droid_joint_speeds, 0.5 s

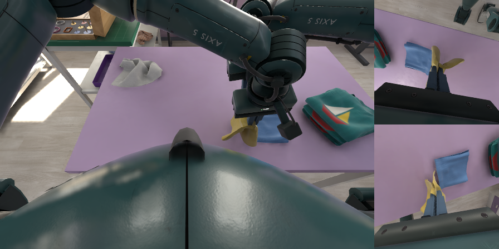R joints 99 37 -101 103 -82 97 66, 421 -180 971, -15 -20 -97, 0 -98 20, 3. L joints 110 -11 -105 96 -84 61 -73, 329 -175 972, 16 -20 -97, 0 98 -20, 3. Torso joints 395. Base. Head 0 57. Camera 99 0 1309, 54 0 -84, 0 -100 0

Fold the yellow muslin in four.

[0.01, 0.02, -0.03, 0.05, -0.03, 0.05, 0.05, 0.98, -0.01, -0.01, 0.00, 0.02, -0.07, -0.08, 0.08, 0.98, 0.000, 0.000, 0.000, 0.000, 0.00, 0.00]
